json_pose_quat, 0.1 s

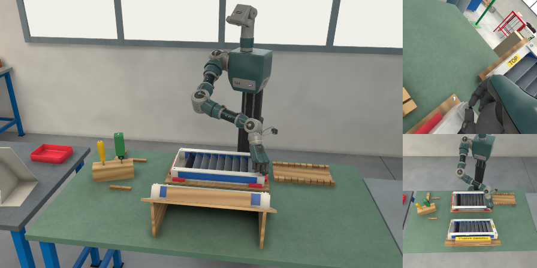R 501 289 70, 1 0 -100, 74 67 0, 0, tips 18 37 106, 18 59 107, 7 44 65, -10 42 58, -21 41 53. Base. Camera 1824 705 926, -79 -44 -43, -49 87 0
{"arm": {"position": [0.501, 0.289, 0.070], "rotation": [0.003, 0.404, 0.915, 0.000], "gripper": 0.000, "thumb": [0.018, 0.037, 0.106], "index": [0.018, 0.059, 0.107], "middle": [0.007, 0.044, 0.065], "ring": [-0.010, 0.042, 0.058], "little": [-0.021, 0.041, 0.053]}, "base": [0.000, 0.000, 0.000]}

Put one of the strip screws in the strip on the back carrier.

{"arm": {"position": [0.502, 0.288, 0.069], "thumb": [0.018, 0.040, 0.105], "index": [0.019, 0.057, 0.106]}}
